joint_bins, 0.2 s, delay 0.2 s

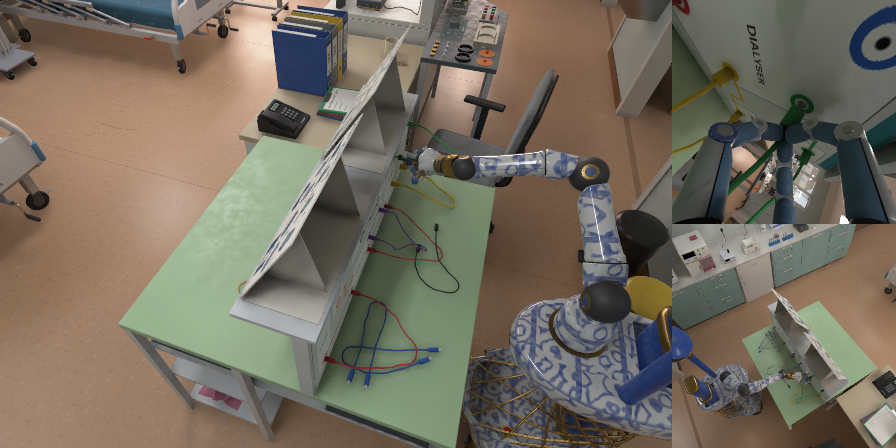R joints -107 -51 -115 90 -120 33 98, 673 -395 231, 75 -50 -44, 23 -43 87, 5, tips 0 -10 135, 9 5 130, -9 6 134. Torso joints 466. Base. Camera 538 766 1185, 22 -62 -75, -95 -33 0

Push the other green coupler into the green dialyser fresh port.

125 126 127 124 130 128 125 0 128 128 128 128 128 128 128 128 128 128 128 128 128
